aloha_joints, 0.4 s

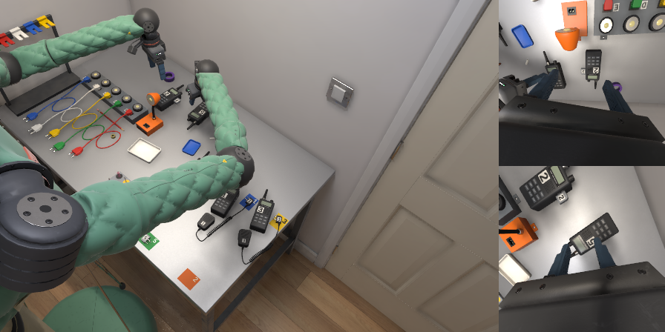R joints 61 2 -81 62 -112 65 -20, 844 256 114, 5 33 -94, 98 -22 -3, 44. L joints 31 45 -29 99 -122 100 16, 766 398 220, 2 -10 -99, 21 97 -10, 84. Torso joints 890. Base. Camera 84 -633 1256, 47 36 -80, 69 -72 9
[0.538, 0.785, -0.507, 1.720, -2.134, 1.742, 0.278, 0.76, 1.057, 0.034, -1.410, 1.081, -1.957, 1.130, -0.348, 0.40, 0.890, 0.000, 0.000, 0.000]

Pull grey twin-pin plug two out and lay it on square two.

[0.517, 0.730, -0.551, 1.566, -2.268, 1.660, 0.360, 0.76, 1.057, 0.000, -1.402, 1.031, -1.898, 1.117, -0.551, 0.40, 0.890, 0.000, 0.000, 0.000]
